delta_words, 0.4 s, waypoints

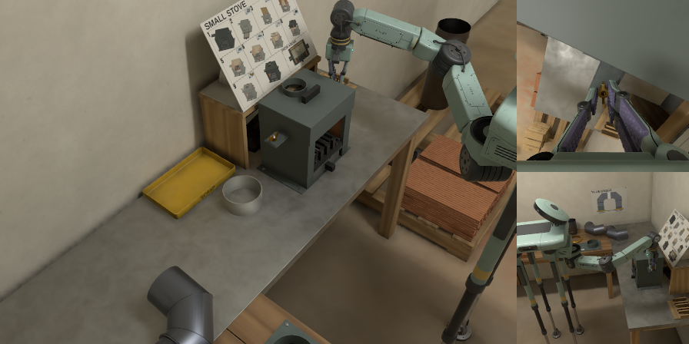R 235 1020 1467, 0 100 -1, -96 1 28, 15. Base. Camera 1266, -3 71 71, 100 4 0

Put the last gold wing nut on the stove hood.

R down 12 tipaway 0 close 6 B500500500
